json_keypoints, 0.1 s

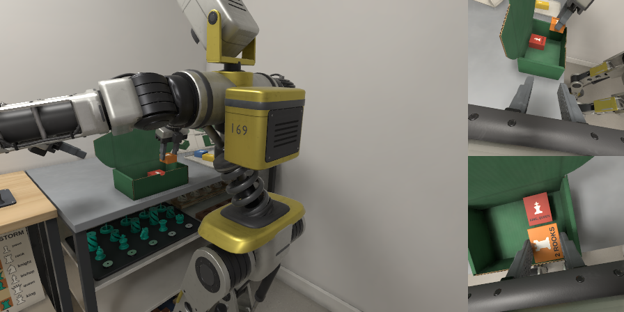R 416 -55 919, 31 0 -95, 0 -100 0, 42. L 438 245 982, 0 -82 -57, -100 0 0, 40. Base. Camera -428 494 1217, 65 -71 -29, -73 -68 3
{"right": {"points": [379.1, -55.2, 1033.1, 416.3, -24.4, 919.0, 416.0, -86.1, 919.0]}, "left": {"points": [437.9, 343.6, 1050.7, 407.8, 245.0, 982.3, 467.7, 244.9, 982.3]}, "base": [0.0, 0.0, 0.000]}

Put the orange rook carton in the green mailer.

{"right": {"points": [379.1, -55.3, 1015.1, 416.2, -29.3, 901.0, 416.1, -81.2, 901.0]}, "left": {"points": [437.6, 343.7, 1050.7, 407.7, 245.1, 982.2, 467.6, 245.1, 982.3]}, "base": [0.0, 0.1, 0.000]}
